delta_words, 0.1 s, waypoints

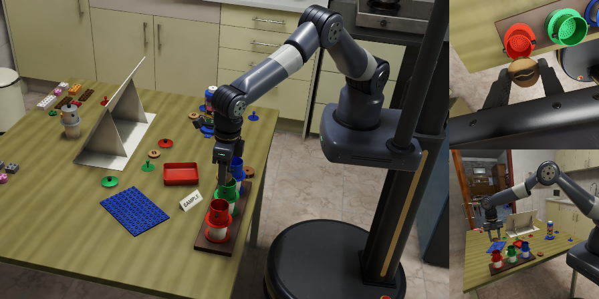R 42 803 1046, 0 100 0, 21 0 98, 41. Base. Camera 1813, 3 57 82, 100 -5 0

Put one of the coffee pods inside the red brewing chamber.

R up 1 away 1 tipaway 0 close 1 B503515501
